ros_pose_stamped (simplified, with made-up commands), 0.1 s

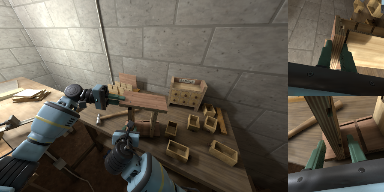R 536 43 892, 88 -10 -46, -14 -99 -6, 44. L 561 67 1061, -13 -98 -14, 2 14 -99, 18. Base. Head -4 35. Camera 201 -7 1331, 82 -6 -57, -7 -100 0
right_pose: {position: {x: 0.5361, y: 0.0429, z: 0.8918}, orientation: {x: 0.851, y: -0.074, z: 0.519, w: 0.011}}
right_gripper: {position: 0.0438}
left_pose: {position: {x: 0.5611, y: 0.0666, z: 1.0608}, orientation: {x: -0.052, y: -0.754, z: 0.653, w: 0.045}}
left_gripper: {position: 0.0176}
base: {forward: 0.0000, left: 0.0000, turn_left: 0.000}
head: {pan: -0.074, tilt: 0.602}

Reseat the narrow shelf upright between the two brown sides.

right_pose: {position: {x: 0.5242, y: 0.0444, z: 0.8980}, orientation: {x: 0.852, y: -0.075, z: 0.519, w: 0.011}}
left_pose: {position: {x: 0.5612, y: 0.0673, z: 1.0604}, orientation: {x: -0.052, y: -0.753, z: 0.654, w: 0.043}}
left_gripper: {position: 0.0000}
base: {forward: -0.0001, left: 0.0002, turn_left: 0.000}
head: {pan: -0.071, tilt: 0.602}
